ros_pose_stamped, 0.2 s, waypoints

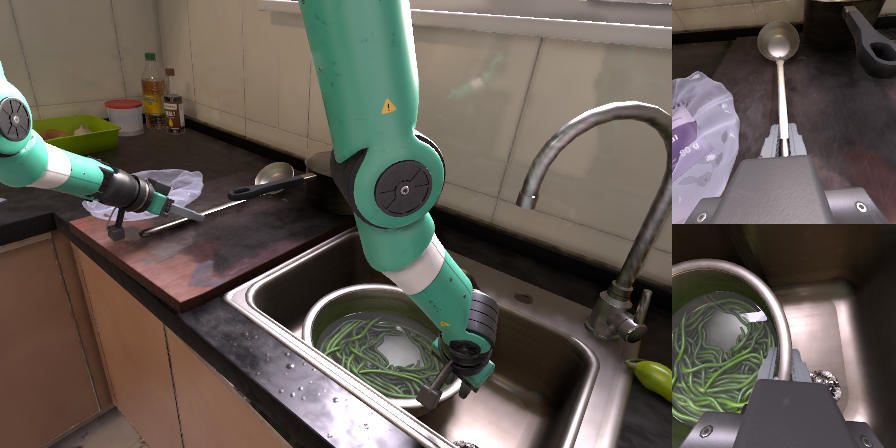R 229 -398 83, 45 -9 -89, -47 -87 -15, 19. L 368 205 195, 78 -23 -58, -28 -96 0, 12. Base. Camera -304 -333 620, 85 26 -46, 33 -94 7
right_pose: {position: {x: 0.2286, y: -0.3984, z: 0.0833}, orientation: {x: -0.938, y: 0.255, z: -0.235, w: 0.018}}
right_gripper: {position: 0.0192}
left_pose: {position: {x: 0.3679, y: 0.2055, z: 0.1945}, orientation: {x: 0.881, y: -0.125, z: 0.452, w: 0.066}}
left_gripper: {position: 0.0123}
base: {forward: 0.0000, left: 0.0000, turn_left: 0.000}

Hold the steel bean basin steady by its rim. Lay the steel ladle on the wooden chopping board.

right_pose: {position: {x: 0.2288, y: -0.3977, z: 0.0830}, orientation: {x: -0.939, y: 0.250, z: -0.235, w: 0.012}}
right_gripper: {position: 0.0002}
left_pose: {position: {x: 0.3687, y: 0.2060, z: 0.1964}, orientation: {x: 0.879, y: -0.125, z: 0.456, w: 0.066}}
left_gripper: {position: 0.0000}
base: {forward: 0.0000, left: 0.0001, turn_left: 0.000}
